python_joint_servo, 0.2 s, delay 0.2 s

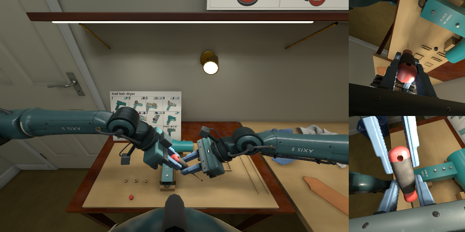R joints 80 57 -97 131 -84 34 -26, 326 -35 907, 0 77 -64, 100 0 -1, 31. L joints 88 41 -93 128 -90 50 5, 326 -5 937, -2 -61 -79, 99 12 -12, 31. Torso joints 349. Base. Head 0 38. Camera 116 0 1289, 79 0 -61, 0 -100 0
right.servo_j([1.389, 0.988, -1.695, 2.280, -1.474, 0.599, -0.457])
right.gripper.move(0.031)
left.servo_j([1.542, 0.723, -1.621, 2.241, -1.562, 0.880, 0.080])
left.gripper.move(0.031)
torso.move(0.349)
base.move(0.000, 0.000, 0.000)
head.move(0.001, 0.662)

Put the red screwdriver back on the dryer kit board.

right.servo_j([1.389, 0.989, -1.696, 2.281, -1.475, 0.599, -0.457])
right.gripper.move(0.000)
left.gripper.move(0.044)
